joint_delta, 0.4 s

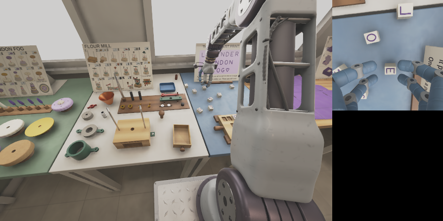R joints 13 43 81 0 57 -8, 947 -142 56, -1 0 -100, 100 -8 -1, 33, tips 18 -25 130, 18 24 131, -18 27 146, -18 -28 147. Torso joints 298. Base. Camera 322 182 489, 67 -7 -73, -10 -99 0

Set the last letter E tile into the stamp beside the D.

R498509489501498501501t500500500i500500500m500500500r500500500 B500500500
